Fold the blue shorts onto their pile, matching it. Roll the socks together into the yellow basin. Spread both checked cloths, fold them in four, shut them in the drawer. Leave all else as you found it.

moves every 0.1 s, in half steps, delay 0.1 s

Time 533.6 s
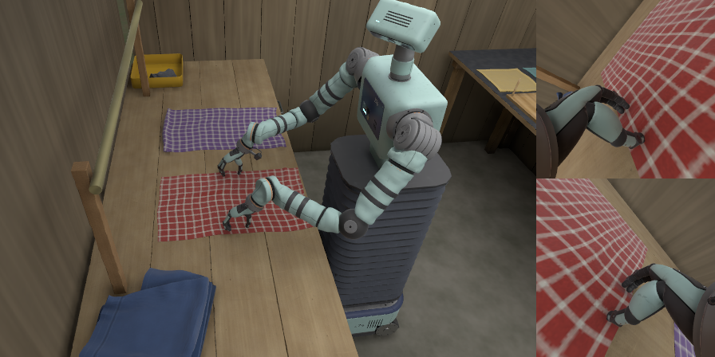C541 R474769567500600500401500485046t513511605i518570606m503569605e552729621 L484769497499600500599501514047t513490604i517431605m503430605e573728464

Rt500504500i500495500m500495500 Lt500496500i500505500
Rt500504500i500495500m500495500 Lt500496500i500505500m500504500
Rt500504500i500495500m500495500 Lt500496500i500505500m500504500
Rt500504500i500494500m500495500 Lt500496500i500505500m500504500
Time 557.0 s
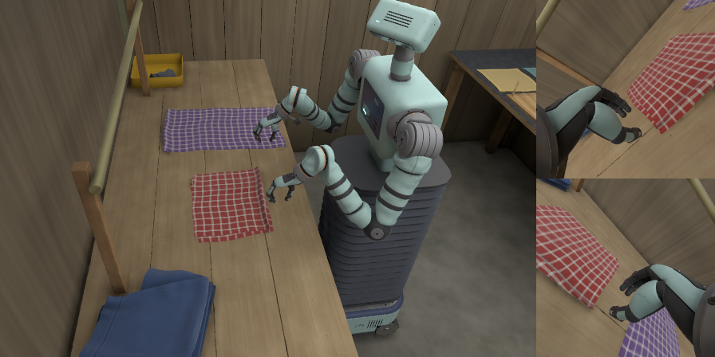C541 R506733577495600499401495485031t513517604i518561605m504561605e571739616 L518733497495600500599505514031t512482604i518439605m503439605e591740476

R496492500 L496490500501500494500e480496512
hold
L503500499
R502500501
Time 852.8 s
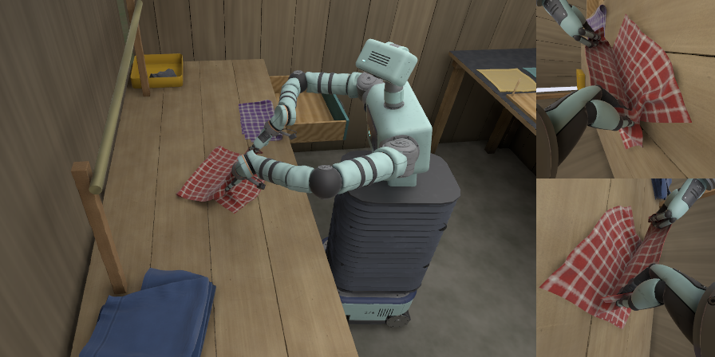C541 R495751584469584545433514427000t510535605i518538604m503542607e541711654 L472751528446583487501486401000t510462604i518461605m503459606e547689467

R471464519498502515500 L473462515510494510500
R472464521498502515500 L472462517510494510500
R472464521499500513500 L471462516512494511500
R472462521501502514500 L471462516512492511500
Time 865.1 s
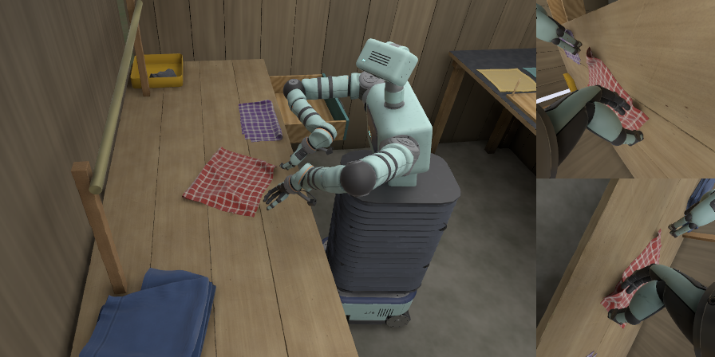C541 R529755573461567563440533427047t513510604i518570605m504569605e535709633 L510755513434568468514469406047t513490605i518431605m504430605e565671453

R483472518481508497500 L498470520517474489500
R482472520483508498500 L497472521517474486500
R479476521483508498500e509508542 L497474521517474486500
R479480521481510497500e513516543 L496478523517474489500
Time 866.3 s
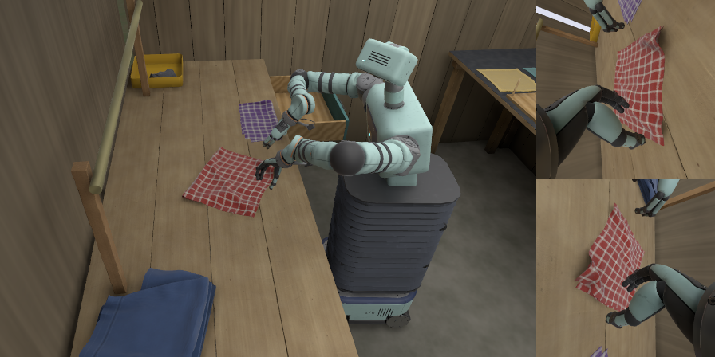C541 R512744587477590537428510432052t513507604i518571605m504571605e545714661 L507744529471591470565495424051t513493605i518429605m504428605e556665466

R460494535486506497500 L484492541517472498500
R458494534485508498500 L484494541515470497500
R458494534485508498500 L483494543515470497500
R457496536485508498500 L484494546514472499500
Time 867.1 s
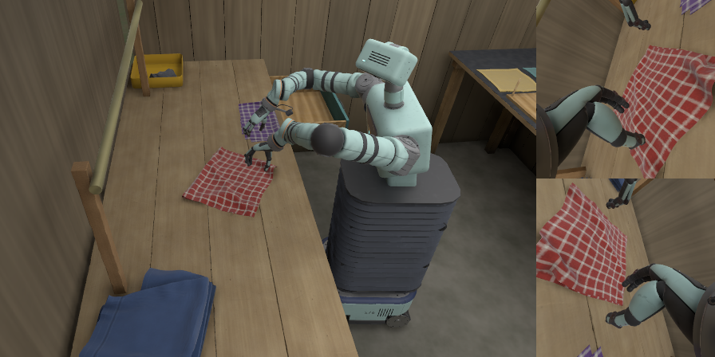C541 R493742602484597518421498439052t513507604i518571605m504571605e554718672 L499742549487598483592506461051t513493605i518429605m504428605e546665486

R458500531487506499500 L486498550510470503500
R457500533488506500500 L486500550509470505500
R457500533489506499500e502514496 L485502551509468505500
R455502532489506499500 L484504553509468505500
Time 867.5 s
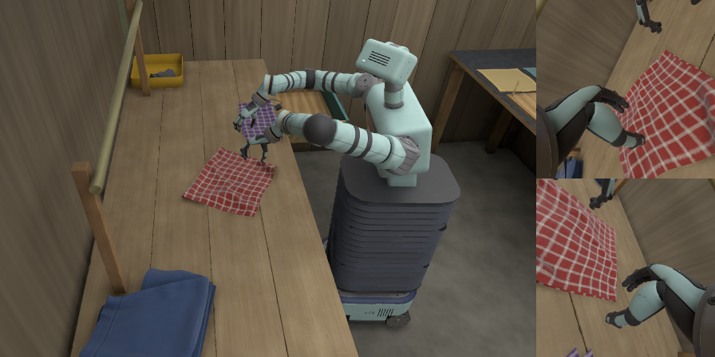C541 R483742609486599509418493443052t513507604i518571605m504571605e555720672 L496742561488599488598510484051t513493605i518429605m504428605e542666501

R453504531488504500500 L485504556509468505500
R453502531488504500500 L484504558509468505500
R453502531490506501500 L483504559509470505500
R453504531490506501500 L484504562510470503500
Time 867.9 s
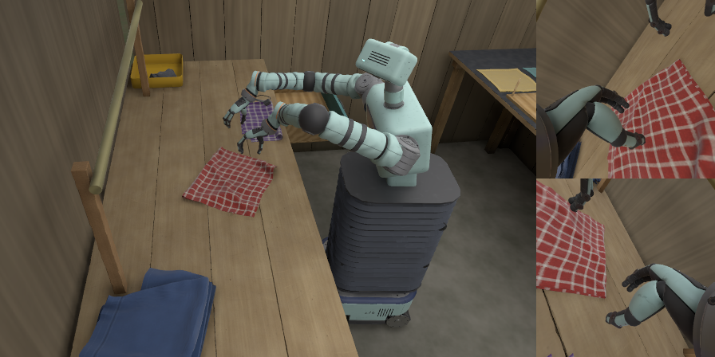C541 R473743616488599501416490447052t513507604i518571605m504571605e554721671 L491743573488599492599513509051t513493605i518429605m504428605e541669518

R453506531489506499500 L485506560510470503500
R460504526491504500500 L487506548507474504500
R474504518495502502500 L492504535504482505500
R489500508497502501500 L498502517
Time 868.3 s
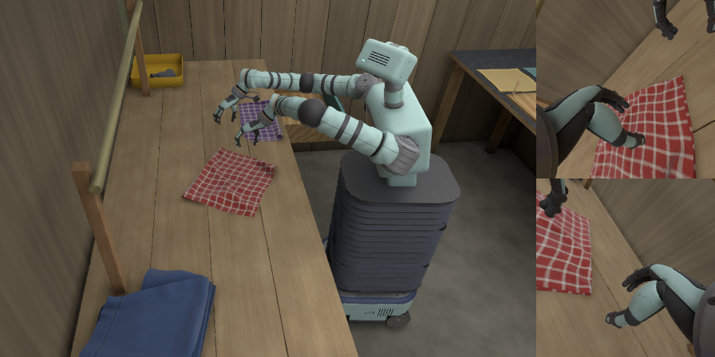C541 R463744623488599494414487451052t513507604i518571605m504571605e552722668 L488744585488599495594513531051t513493605i518429605m504428605e543675532

L501500503502498501500
R502498496
hold
hold
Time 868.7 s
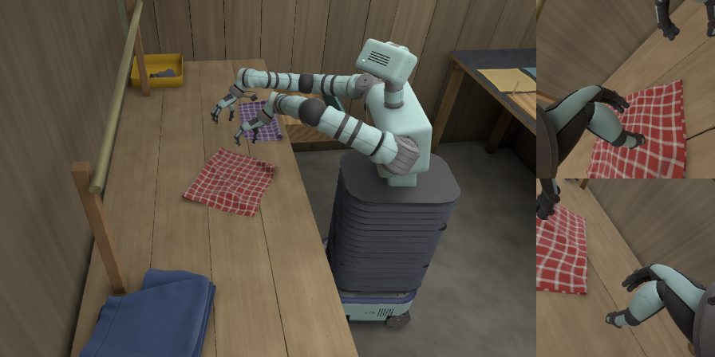C541 R462744623488599493414486451052t513507604i518571605m504571605e551722667 L488744587487599496593514533051t513493605i518429605m504428605e543675533

hold
hold
R502498496
hold
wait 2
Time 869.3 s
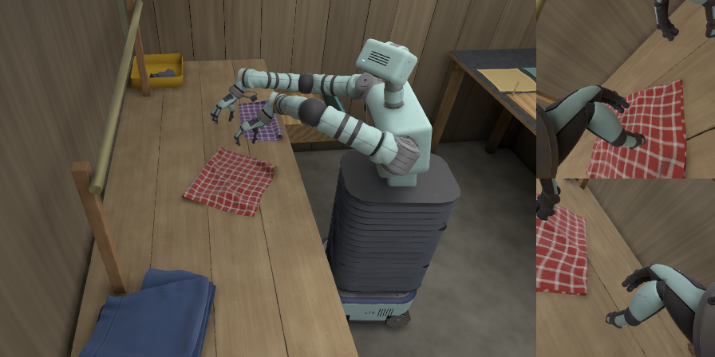C541 R462744623488599493414486451052t513507604i518571605m504571605e551722667 L488745587487599496594514533051t513493605i518429605m504428605e543675533

B500498503
B498492513
B496483527
B495474540
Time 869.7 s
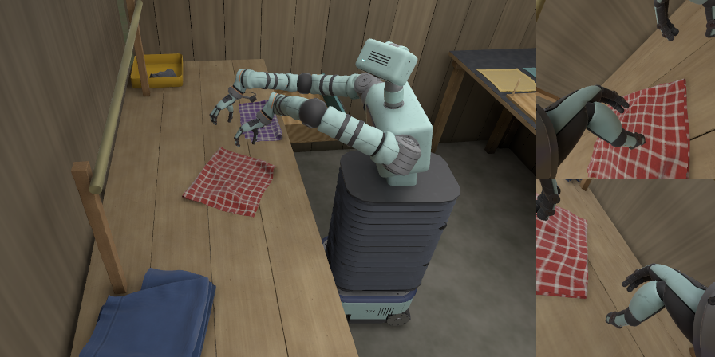C541 R460744619488599493416487448052t513507604i518571605m504571605e548722667 L488745584487599495592513537051t513493605i518429605m504428605e545675533

B494467551
B493462561
B493457568
B493454572
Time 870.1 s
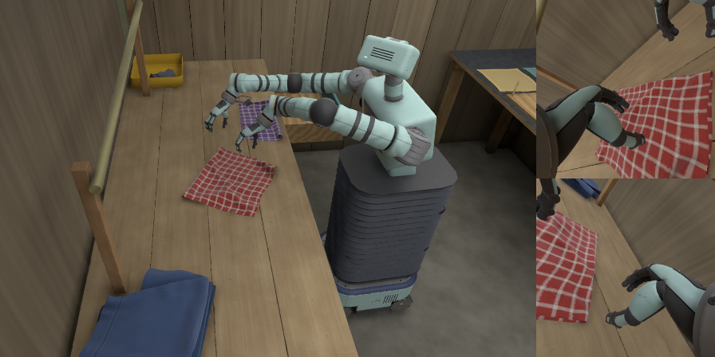C541 R456744604490599491426486434052t513507604i518571605m504571605e533722667 L489744574488599493584514552051t513493605i518429605m504428605e555675534

B493453573
B493455571
B493458567
B493462560
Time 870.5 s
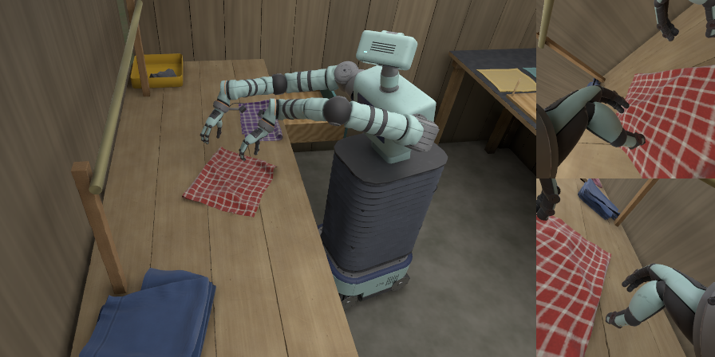C541 R454744584492599489442486419052t513507604i518571605m504571605e516722662 L493745563490599490571514569051t513493605i518429605m504428605e566675537

B494468551
B495475539
B497484526
B499493512
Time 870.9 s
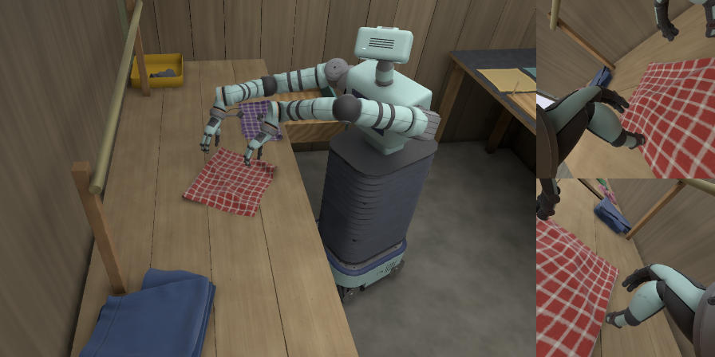C541 R455744573494599488453486413052t513507604i518571605m504571605e507722658 L496745557491599489562514578051t513493605i518429605m504428605e572675540

hold
hold
hold
hold
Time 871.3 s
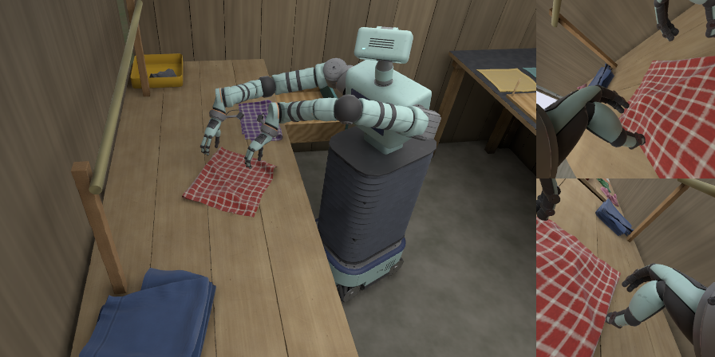C541 R455744572494599488453486413052t513507604i518571605m504571605e507722658 L496745556491599489561514578051t513493605i518429605m504428605e572675540

hold
hold
R502508496 L502508496
R500518496503500499500 L500518496503500499500
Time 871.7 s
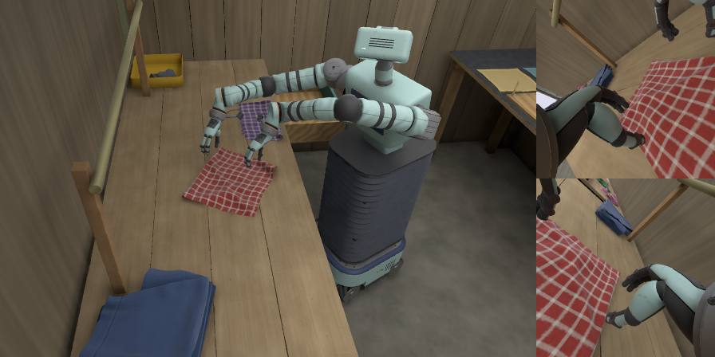C541 R455745572494599488453486413052t513507604i518571605m504571605e507722658 L496745556491599489561514578051t513493605i518429605m504428605e572676540

R499530493505500498500 L498530492505500496500
R497538489506498497500 L496538491505498496500
R497542489506498497500 L497542489506498497500
R500542488506500497500 L497542489506500497500
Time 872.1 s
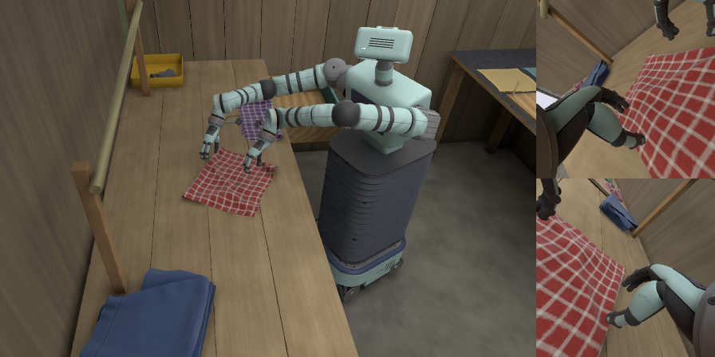C541 R454753570496600492454491412052t513507604i518571605m504571605e507724653 L495753554495600493561509579051t513493605i518429605m504428605e570682539

R500542488506500497500 L497542489506500497500
R497540489506500497500 L496540491506498497500
R498532492505500498500 L498532492
R500524496504500500500 L498524495504500497500
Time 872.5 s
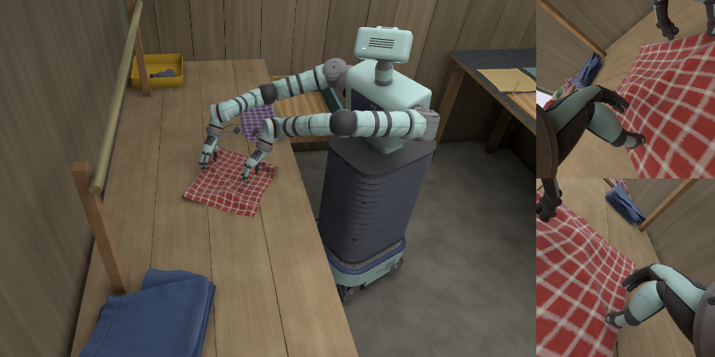C541 R453762568499600497454497411052t513507604i518571605m504571605e508726648 L494762552498600497560504580051t513493605i518429605m504428605e569689538

R502518496 L501518498
R501514498 L503516499
R502514501500500500500 L503514499500500500500
R502514501 L502514501
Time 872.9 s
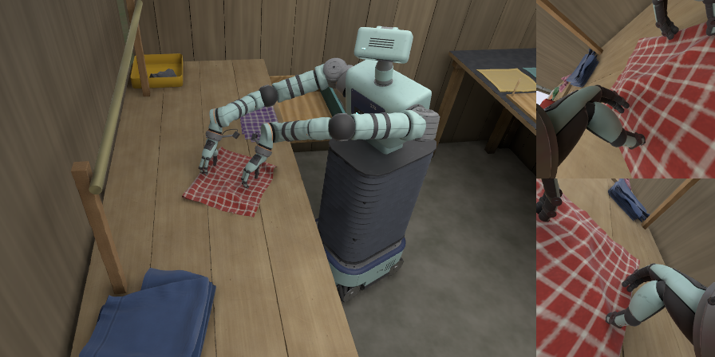C541 R453766568499600498454498411052t513507604i518571605m504571605e509727647 L494766552499600498561502579051t513493605i518429605m504428605e569692538

R503514499503500499500 L502514501
R503514499 L503514499
R503514499 L501514498503500499500
R502514501 L503514499
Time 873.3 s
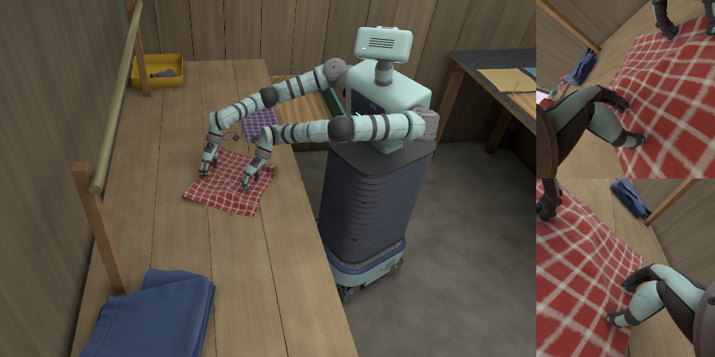C541 R453769568499600499454499411052t513507604i518571605m504571605e509728646 L493769551499600499561501579051t513493605i518429605m504428605e569694538

R502508501 L503508499
hold
L502506501m500500501
Lt500501500
Rt500504500i500497500m500498500 Lt500497500i500503500m500503501
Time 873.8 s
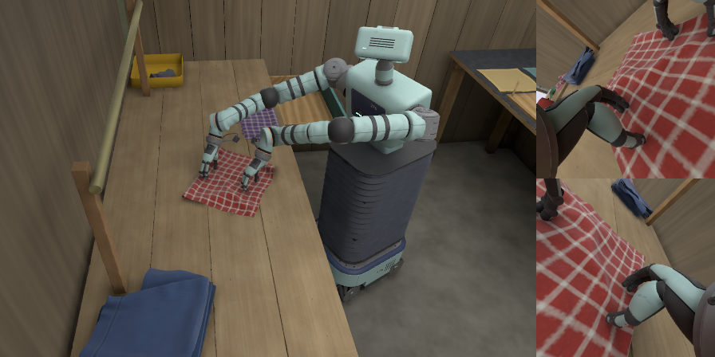C541 R453770568499600499454499411051t513507604i518571605m504571605e509729645 L493769551499600499561501579052t513493605i518429605m504428605e569695538

R502504501t500506500i500495500m500495500 Lt500495500i500505500m500505500
Ri500495500 Li500505500
R500506500t500506500i500495500m500495500 Lt500495500i500505500m500505500
Ri500495500m500495500 Li500505500m500505500
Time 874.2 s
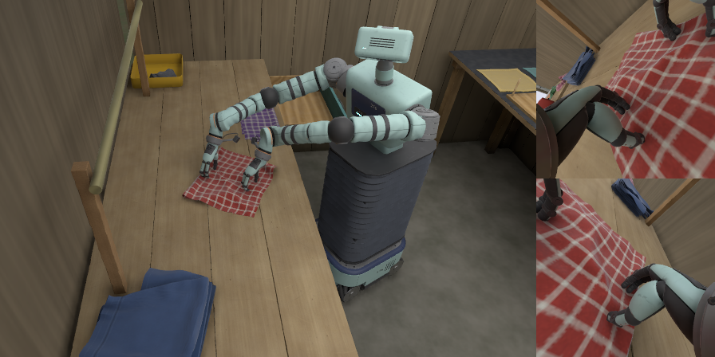C541 R453770568499600499454499411044t512510604i518567605m504567605e509729645 L494769552499600499561501579045t513491605i518433605m504433605e569695538

Ri500495500 Lt500495500i500505500m500505500
Rt500505500i500495500m500496500 Li500505500m500505500
Ri500495500m500496500 Lt500495500i500505500m500504500
Rt501505500i500495500m500496500 Lt500495500i500505500m500504500
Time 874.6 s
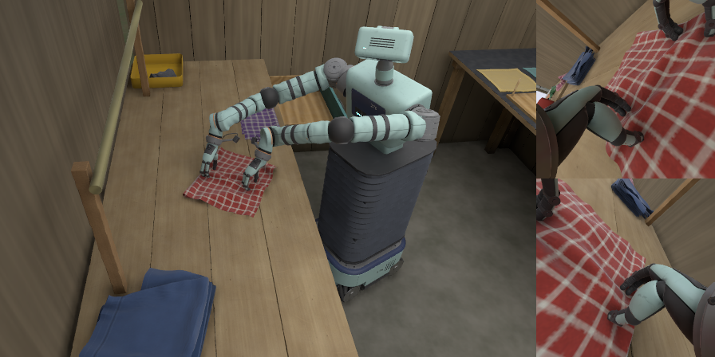C541 R453770568499600499454499411038t512511604i518562605m504562605e509729645 L494769552499600500561501579037t512488605i518438605m504438605e569695538

Rt501505500i500495500m500496500 Lt500495500i500505500m500504500
Rt501505500i500495500m500496500 Lt500495500i500505500m500504500
Rt500505500i500495500m500496500 Lt500495500i500505500m500504500
Rt500505500i500494500m500496500 Lt500494500i500505500m500504500
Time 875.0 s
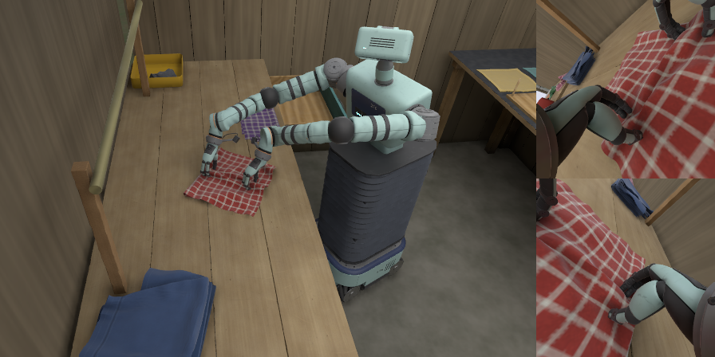C541 R453770568499600499454499411030t512514604i518557606m504557605e509729645 L494769552499600500561501579030t512485605i518443605m504442605e569695538

Rt500505500i500494500m500496500 Lt500494500i500506500m500504500
Rt500506500i500494500m500496500 Lt500493500i500506500m500504500
Ri500494499m500496500 L503508499t501493499i500506499m500505500
Rt501506500i500493499m500496500 Lt501493499i500507499m500505500
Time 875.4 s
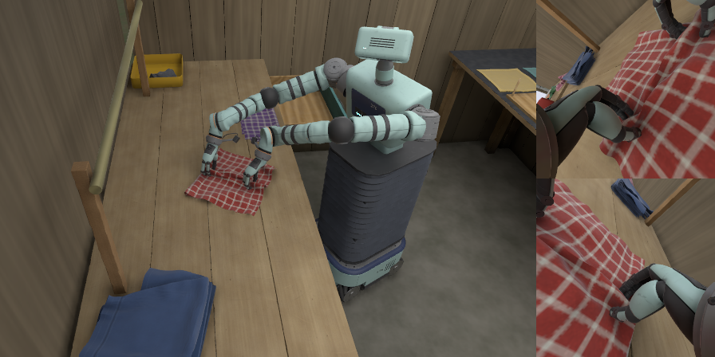C541 R453770568499600499454499411021t512518605i518551606m504552605e509729645 L494769552499600500561501579019t512480605i518448606m504448605e569695538

Rt501506500i500494500m500496500 Lt500493500i500506500m500505500
Rt500507500i500495500m500496500 Lm500505500
Rt500507500i500494500m500495500 Lt500495500i500505500m500505500
Rt500508500i500494499m500495500 Lt500493499i500506499m500505500
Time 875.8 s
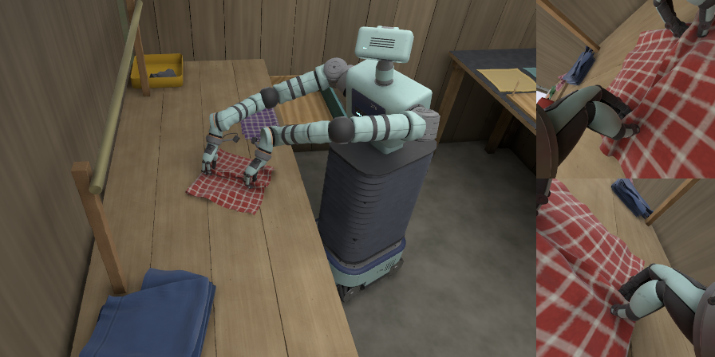C541 R453769568499600499454499411013t512521605i518545606m504547605e509729645 L494769552499600500561501579009t513476605i518454606m504454605e569695538

Rt500503499i500493498m500495500 Lt500492499i500507499m500505500
Rm500495500 Lt500496500m500505500
Rm500495500 Lt500498499i499506498m500505499
Rt501506499i499499499m500500499 Lt501489497m500503498
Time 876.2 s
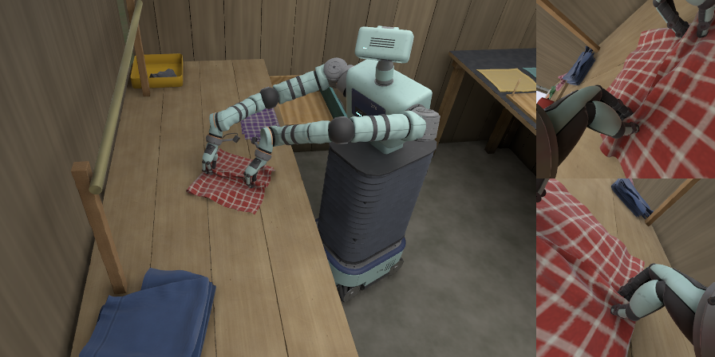C541 R453770568499600499454499411009t512520605i518541605m504541605e509729645 L494769551499600500561501579004t513475605i518459605m504459606e569695538

Rt502520495i498491496m500497497 Lt502474491i498514494m500507496
Rt504534487i497483491m501492495 Lt505462481i497522488m501511493
Rt506540480i497476486m501489493 Lt506460478i497525485m501512492
Rt505535481 Lm502512493
Rt505535481m499489494
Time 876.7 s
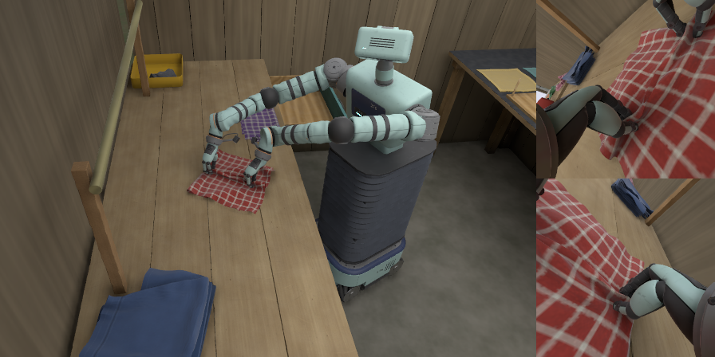C541 R453770568499600499454499411000t512527604i518539604m505541604e509729645 L494769552499600500561501579000t513472605i518459605m503459605e569695538

Rt505536480i497478486m501488493 Lm501513493
R501502503m501487493 L502504501t505461477i497525484
R502494501t506537480i497477485 L502498501
R502484501 L502488501m501513492
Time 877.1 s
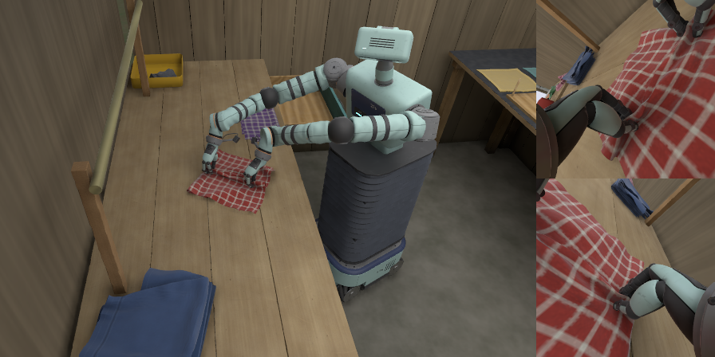C541 R453769568499600499454499411000t512527604i517539604m504541605e509729646 L493769552499600500561501579000t513471605i518459605m504459605e569695538

R502472501 L502476501497500501500
R504466500497500501500m501486492 L502468501
R504468500496500503500 L503468499496500503500
R504470502496500503500i496476485 L503470499496500503500e503474504
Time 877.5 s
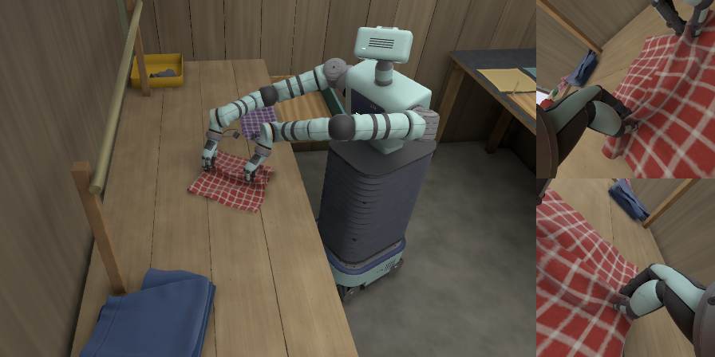C541 R453763568498600498454497411000t512527604i517539604m503540605e508727647 L493763552498600498561503579000t513471605i518458605m503459605e569691538

R502470501495500502500 L502470501496500503500
R502468501495498502500 L504468502495500504500
R504468502496498503500t506539479i496476484m502486492 L504468500495500504500
R504472502496500503500 L503472499496500503500
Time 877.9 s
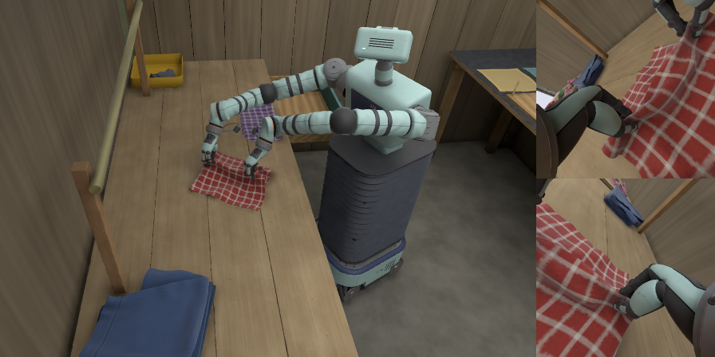C541 R453756568497600494454493411000t512527604i518539604m503540605e508725649 L493756552495600495561507579000t513471605i518458605m503459605e570685538

R503478499 L502480501497500501500
R503488499497500501500m502485491 L502488501
hold
hold
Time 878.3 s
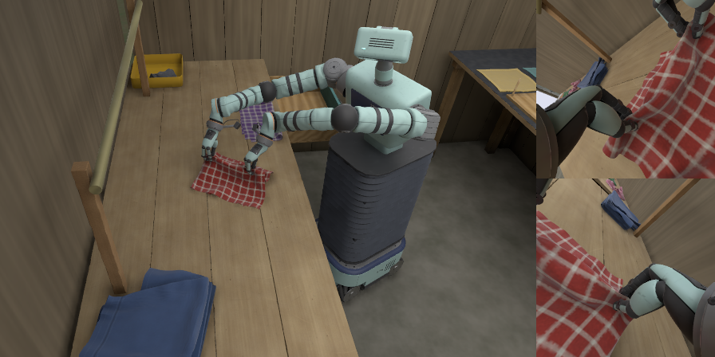C541 R453753568496600492454491412000t512527604i518539604m503540606e507724650 L493753552495600493561508579000t513471605i518458605m503459605e570683538

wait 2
R502482501 L502482501
R502460501 L502462501
R503442499 L503442499
R504432500 L503430499498500499500
